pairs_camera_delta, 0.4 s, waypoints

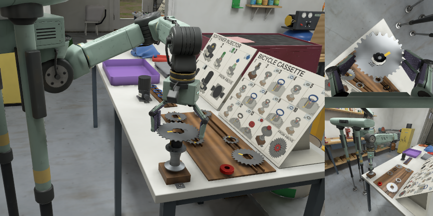R 42 66 875, -5 92 38, -94 -17 29, 115. Base. Camera 1322, 5 -93 -37

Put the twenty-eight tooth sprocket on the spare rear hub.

position x=-3 y=+8 z=+4 grip=-7 | base forward=+0 left=+0 turn_left=+0.0
